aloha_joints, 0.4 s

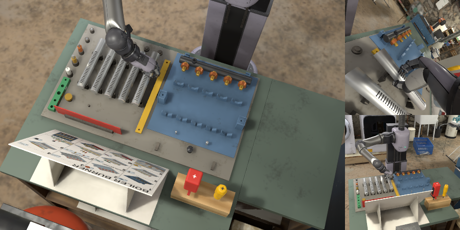R joints 85 75 84 102 -58 -65 -74, 426 -219 67, 0 0 -100, 0 100 0, 21, tips 13 22 104, 19 56 105, 5 56 105, -8 34 50. Torso joints 820. Base. Camera 1071 61 1344, -37 -11 -92, -33 94 3
[1.482, 1.304, 1.459, 1.777, -1.006, -1.132, -1.291, 0.26, 0.013, 0.022, 0.104, 0.019, 0.056, 0.105, 0.005, 0.056, 0.105, -0.008, 0.034, 0.050, 0.820, 0.000, 0.000, 0.000]

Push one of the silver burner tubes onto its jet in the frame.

[1.574, 1.164, 1.460, 1.880, -1.063, -1.072, -1.018, 0.08, 0.016, 0.048, 0.095, 0.018, 0.041, 0.100, 0.004, 0.043, 0.100, -0.008, 0.035, 0.047, 0.820, 0.000, 0.000, 0.000]
